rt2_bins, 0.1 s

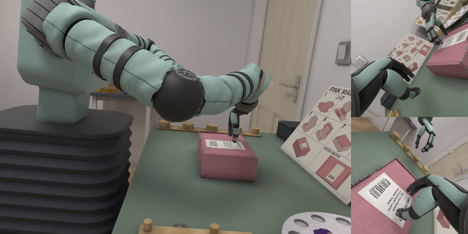R 507 -21 902, 1 2 -100, 7 100 2, 45, tips 13 10 104, 18 68 105, 4 68 105. L 454 215 937, 37 -22 -90, -77 46 -43, 26, tips 12 -20 104, 18 -58 105, 3 -58 105. Base. Camera 324 -799 1117, 0 98 -21, 100 1 8

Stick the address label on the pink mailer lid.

0 113 129 126 128 128 128 112 128 128 128 128 128 128 128 128 128 128 128 128 128 128 128 174 128 128 128 128 128 128 128 128 128 128 128 128
